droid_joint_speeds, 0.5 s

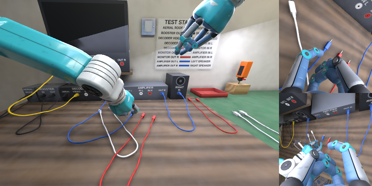R joints 94 69 -75 120 -97 52 36, 487 -128 1083, 48 45 -75, -55 -52 -66, 0, tips 0 17 97, 15 0 123, 0 -16 69, -15 0 123. L joints 84 34 -96 108 -144 65 96, 500 44 861, 62 -18 -76, 74 -21 64, 0, tips 0 -17 96, 15 0 123, 0 17 69, -15 0 123. Torso joints 428. Base. Head 0 20. Camera 170 0 1061, 94 0 -35, 0 -100 0

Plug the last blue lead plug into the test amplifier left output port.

[0.00, 0.00, 0.00, 0.00, 0.01, 0.00, 0.00, 1.00, 0.000, 0.000, 0.000, 0.000, 0.000, 0.000, 0.000, 0.000, 0.000, 0.000, 0.000, 0.000, -0.04, -0.12, -0.04, -0.33, 0.01, -0.19, -0.10, 1.00, 0.000, 0.000, 0.000, 0.000, 0.000, 0.000, 0.000, 0.000, 0.000, 0.000, 0.000, 0.000, -0.002, 0.000, 0.000, 0.000, 0.00, 0.00]
